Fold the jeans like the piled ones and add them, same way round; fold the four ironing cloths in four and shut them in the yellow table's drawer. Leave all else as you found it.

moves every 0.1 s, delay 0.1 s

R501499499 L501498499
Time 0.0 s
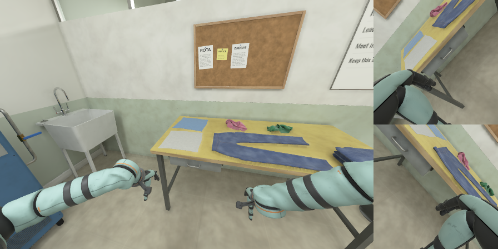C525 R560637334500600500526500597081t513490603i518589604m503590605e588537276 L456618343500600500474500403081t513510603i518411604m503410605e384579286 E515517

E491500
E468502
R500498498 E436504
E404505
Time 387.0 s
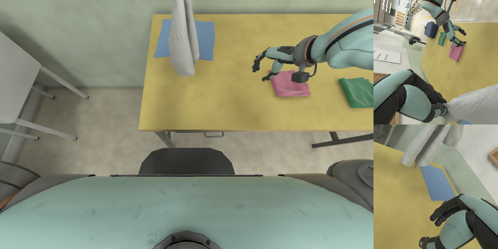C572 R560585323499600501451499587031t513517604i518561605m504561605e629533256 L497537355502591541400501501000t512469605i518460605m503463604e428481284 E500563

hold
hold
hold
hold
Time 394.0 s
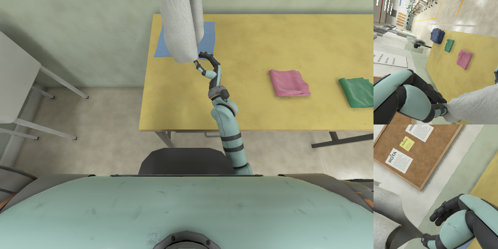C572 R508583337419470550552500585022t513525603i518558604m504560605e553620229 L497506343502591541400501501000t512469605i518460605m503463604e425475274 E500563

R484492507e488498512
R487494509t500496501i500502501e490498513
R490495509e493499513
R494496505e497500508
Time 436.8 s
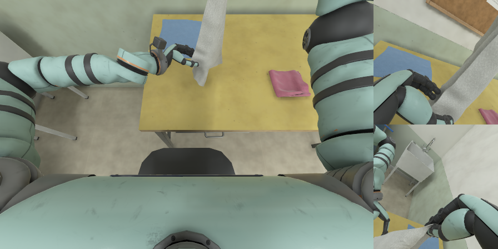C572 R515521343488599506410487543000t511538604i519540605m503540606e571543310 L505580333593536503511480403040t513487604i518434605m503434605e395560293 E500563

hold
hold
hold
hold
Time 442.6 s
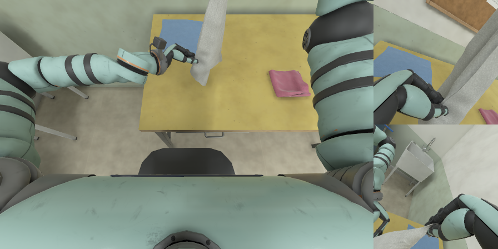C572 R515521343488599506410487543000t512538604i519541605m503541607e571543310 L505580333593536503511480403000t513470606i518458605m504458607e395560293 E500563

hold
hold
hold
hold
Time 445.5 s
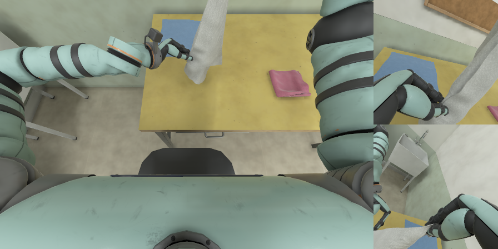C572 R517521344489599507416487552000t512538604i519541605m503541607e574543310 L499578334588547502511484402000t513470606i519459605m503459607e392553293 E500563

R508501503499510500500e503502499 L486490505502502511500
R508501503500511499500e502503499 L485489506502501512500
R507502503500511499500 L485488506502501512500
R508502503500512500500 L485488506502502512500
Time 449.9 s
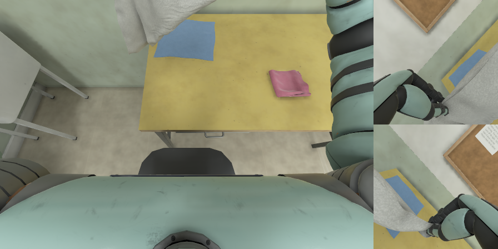C572 R527543355500600509501491600000t512538604i519541605m503541606e584543307 L466543355501600509500509400000t513470606i519459605m503459607e401507291 E500563

hold
hold
hold
hold
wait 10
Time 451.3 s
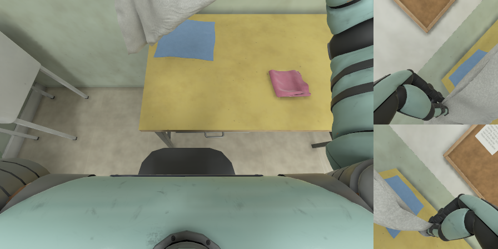C572 R527542355500600509501491600000t512539604i519541605m503541607e584543307 L466543355500600509499509400000t513470606i519459605m503459607e401507291 E500563

hold
hold
hold
hold
hold
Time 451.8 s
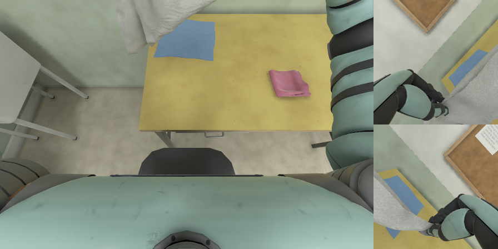C572 R527543355500600509501491600000t512539604i519541605m503541607e584543307 L466543355501600509500509400000t513470606i519459605m503459607e401507291 E500563

hold
hold
hold
hold
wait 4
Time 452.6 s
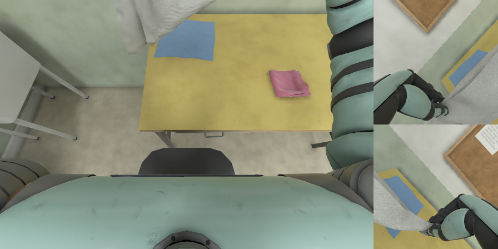C572 R527543355500600509501491600000t512539604i519541605m503541607e584543307 L466543355501600509499509400000t513470606i519459605m503459607e401507291 E500563

hold
hold
hold
hold
hold
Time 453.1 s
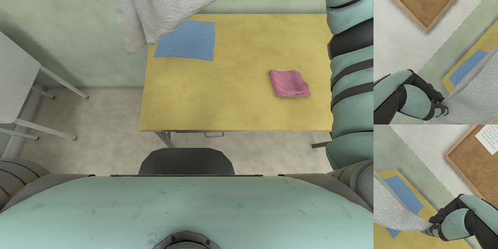C572 R527543355500600508501492600000t512539604i519541605m503541607e584543307 L466543355501600509499509400000t513470606i519459605m503459607e401507291 E500563

hold
hold
hold
hold
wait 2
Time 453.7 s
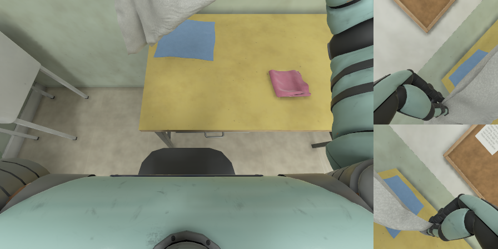C572 R527543355500600508501492600000t512539604i519541605m503541607e584543307 L466543355501600509499509400000t513470606i519459605m503459607e401507291 E500563

hold
hold
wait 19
R501496497500497500500 L501504496500499497500
R502494496500494500500 L502510494499499493500
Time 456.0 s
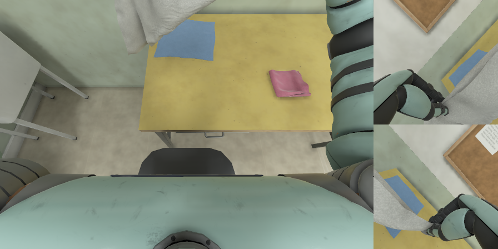C572 R527542355500600508500492600000t512539604i519541605m503541607e584543307 L466543355501600509500509400000t513470606i519459605m503459607e400507291 E500563

R503493496500492500500 L502512493498499491500
R503492496501491500500 L503512492498499491500
R502492495501490500500 L504513492499499490500
R501492495500490500500 L505515492499499489500
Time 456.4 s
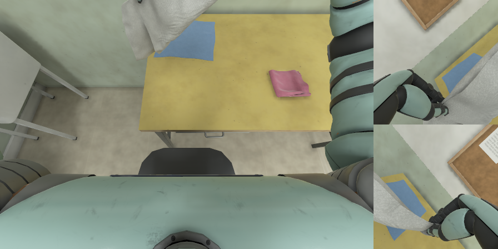C572 R528540354499600509487491599000t512539604i519541605m503541607e585545306 L468549352514599507503506400000t513470606i519459605m503459607e397510290 E500563

R501492495500490500500e497507501 L506516491498499489500
R501492495500490500500e496508501 L507516491498498489500e493510499
R501492495501489500500 L508517491498498488500e494510499
R501491494501488500500 L509517491498499488500
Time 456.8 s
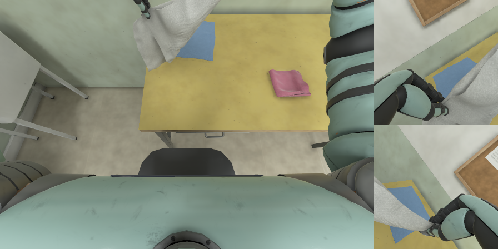C572 R529537352497600509472491595000t512539604i519540605m503541607e585547306 L471557349531595505506503400000t513470606i519459605m503459607e393515289 E500563

R499491494500488500500 L510519491498499488500
R498490495500488500500 L512519490498498487500
R496489495501488501500 L513520490498498487500
R493489494501488501500 L515520490498499487500
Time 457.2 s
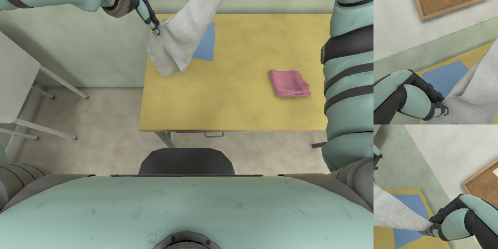C572 R528533350495599509454490588000t512539604i519540605m503541607e584548306 L477565345549587503509499400000t513470606i519459605m503459607e390521288 E500563

R492490494500488500500 L517520490498499486500
R491491495500488500500 L517520490498498487500
R491492495501488501500e487503504 L517518490498498487500
R492494494501488501500e487505503 L517516490498498487500
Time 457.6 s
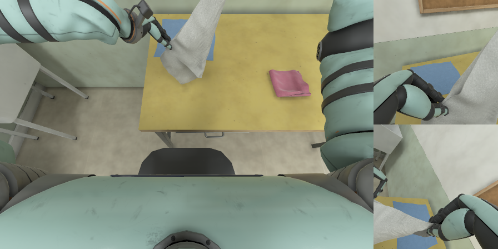C572 R524529349493599509439489578000t512539604i519540605m503541607e582547307 L485575341565576502511494401000t513470606i519459605m503459607e389531290 E500563

R493497494500488500500 L517515489498499487500
R493498494500488500500 L516512490498499488500
R493499493501489500500 L515512490498498488500
R493499493501489500500 L515511491499498488500
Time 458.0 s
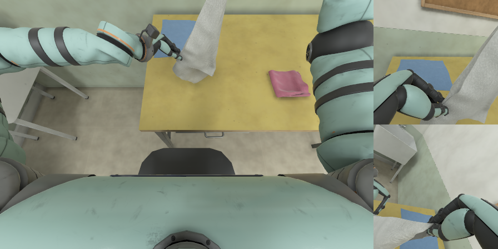C572 R521529347491599508426488566000t512539604i519540605m503541607e578548309 L493581337578562502511488401000t513470606i519459605m503459607e390543292 E500563

R493499494500489501500 L514510491499499489500
R494499494500490501500 L513509491498499489500
R494500494501491500500 L513507491498498489500
R494500495501491500500e490505502 L513506492499499490500
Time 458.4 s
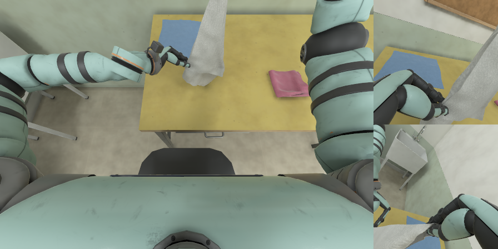C572 R518529344489599507416487553000t512539604i519540605m503541607e576550309 L499586334588548502511484402000t513470606i519459605m503459607e391557291 E500563

R495499495500491500500e490505502 L512506492499499491500e507532494
R495500495500493500500 L510504494499499493500e507531493
R497500496500496500500 L506501496499499496500e504518495
Le501505498
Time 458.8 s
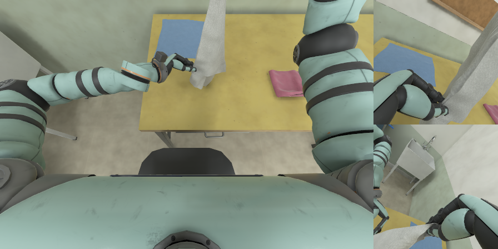C572 R515530343488599506411487543000t512539604i519540605m503541607e572551309 L504588331593537503510481402000t513470606i519459605m503459607e394570289 E500563

L500499498500500499500
hold
hold
hold
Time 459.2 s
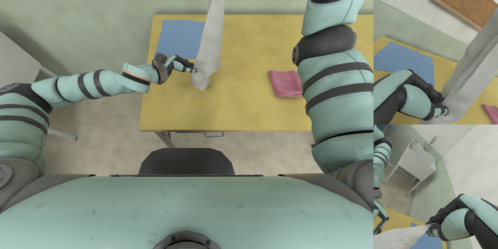C572 R515530343488599506410487542000t511538604i519540605m503541607e572551310 L504588331593536503510480403000t513470606i519459605m503459607e395572288 E500563

Lt504465482i496520489m501512492
Lt502482492i498505496m500500496
Lt500504498i500487500m500486498
Lt500513499i500482501m500482499
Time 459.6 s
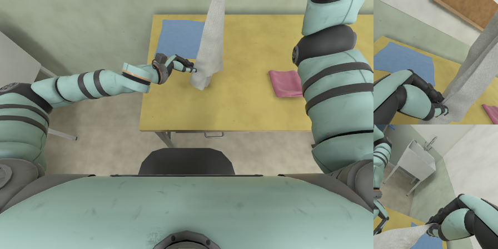C572 R515530343488599506410487542000t511538604i519540605m503541607e572551310 L504588331593536503510480403000t513469605i518458605m503457606e395572288 E500563

Lt500516500i500480500m500482499
Lt500512500i500487500m500490500
Lt500504500i500495500
Li500501500
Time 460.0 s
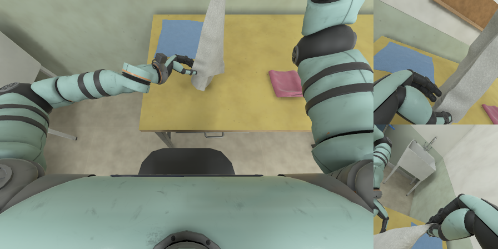C572 R515530343488599506410487542000t511538604i519540605m503541607e572551310 L504588331593536503510480403031t513483604i518438605m503439605e395572288 E500563

Li500501500m500501500
hold
hold
hold
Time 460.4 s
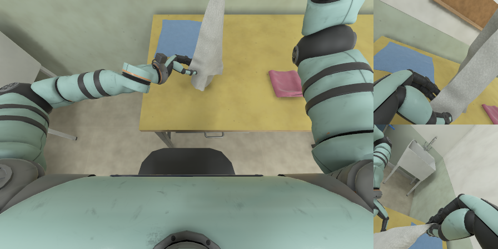C572 R515530343488599506410487542000t511538604i519540605m503541607e572551310 L504588331593536503510480403030t513482604i518439605m503439605e395572288 E500563

L499498499
L497497498
L495496497e496502496
L494496498e496504495
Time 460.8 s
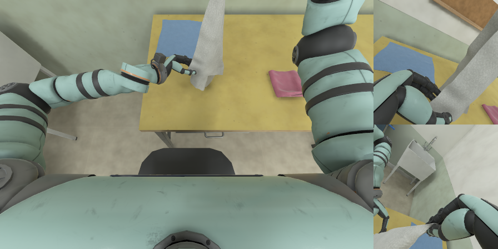C572 R515530343488599506410487542000t511538604i519540605m503541607e572551310 L503588331593536503510480403030t513482604i518439605m503440605e394572288 E500563

L494496498e495502495
L494496498
L494495498
L494496497
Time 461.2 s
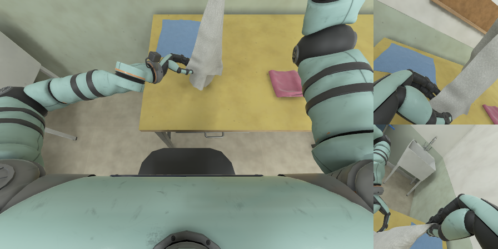C572 R515530343488599506410487542000t511538604i519540605m503541607e572551310 L500586330593536503510480403030t513482604i518439605m503440605e392572286 E500563

L494496497
L495496498
L494496498
L494496498
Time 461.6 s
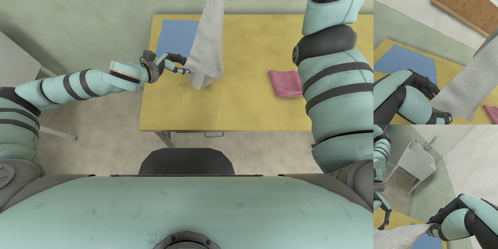C572 R515530343488599506410487542000t511538604i519540605m503541607e572551310 L497585330593536503511480403030t513482604i518439605m503440605e389570284 E500563

L496497498
hold
hold
hold
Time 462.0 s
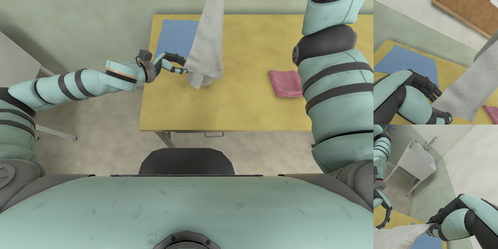C572 R515530343488599506410487542000t511538604i519540605m503541607e572551310 L496585330593536503510480403030t513482604i518439605m503440605e387569283 E500563

hold
hold
L500498498
hold
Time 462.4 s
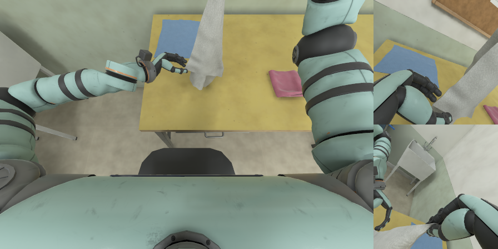C572 R515530343488599506410487542000t511538604i519540605m503541607e572551310 L496585330593536503510480403030t513482604i518439605m503440605e387569283 E500563

hold
hold
hold
hold
hold
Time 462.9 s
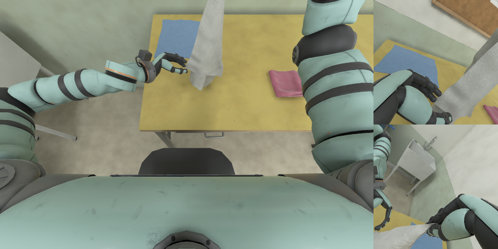C572 R515530343488599506410487542000t511538604i519540605m503541607e572551310 L496584329593536503510480403030t513482604i518439605m503440605e387569283 E500563

hold
hold
hold
hold
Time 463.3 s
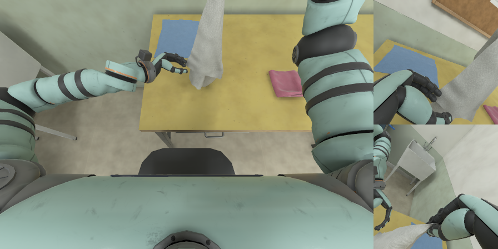C572 R515530343488599506410487542000t511538604i519540605m503541607e572551310 L496584329593536503510480403030t513482604i518439605m503440605e387569283 E500563

hold
hold
hold
hold
L496497501501502500500t500496500i500504500m500504500
